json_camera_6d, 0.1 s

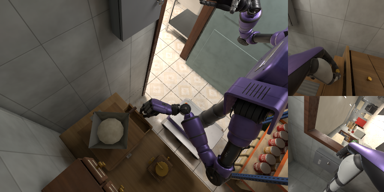R 444 -563 906, -68 55 -48, -70 -69 18, 168, tips 26 -19 216, 37 182 218, 7 183 219, -22 184 213, -49 181 180. L -4 151 1266, -73 56 39, 66 71 24, 2, tips 24 -65 216, 28 -107 219, 12 -79 110, -17 -75 98, -39 -73 89. Camera 2174, 9 -40 -91
{"right": {"position": [0.444, -0.563, 0.906], "rotation": [0.236, -0.461, -0.856, -0.697, -0.694, 0.182], "gripper": 0.168, "thumb": [0.026, -0.019, 0.216], "index": [0.037, 0.182, 0.218], "middle": [0.007, 0.183, 0.219], "ring": [-0.022, 0.184, 0.213], "little": [-0.049, 0.181, 0.180]}, "left": {"position": [-0.004, 0.151, 1.266], "rotation": [0.144, -0.436, 0.889, 0.664, 0.709, 0.240], "gripper": 0.002, "thumb": [0.024, -0.065, 0.216], "index": [0.028, -0.107, 0.219], "middle": [0.012, -0.079, 0.110], "ring": [-0.017, -0.075, 0.098], "little": [-0.039, -0.073, 0.089]}}

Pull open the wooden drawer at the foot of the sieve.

{"right": {"position": [0.445, -0.563, 0.906], "rotation": [0.237, -0.460, -0.856, -0.697, -0.694, 0.180], "gripper": 0.168, "thumb": [0.026, -0.018, 0.216], "index": [0.037, 0.182, 0.218], "middle": [0.007, 0.183, 0.219], "ring": [-0.022, 0.184, 0.213], "little": [-0.049, 0.181, 0.180]}, "left": {"position": [0.033, 0.122, 1.280], "rotation": [0.152, -0.444, 0.883, 0.669, 0.704, 0.239], "gripper": 0.000, "thumb": [0.030, -0.095, 0.205], "index": [0.033, -0.076, 0.207], "middle": [0.012, -0.079, 0.110], "ring": [-0.018, -0.075, 0.098], "little": [-0.037, -0.072, 0.090]}}
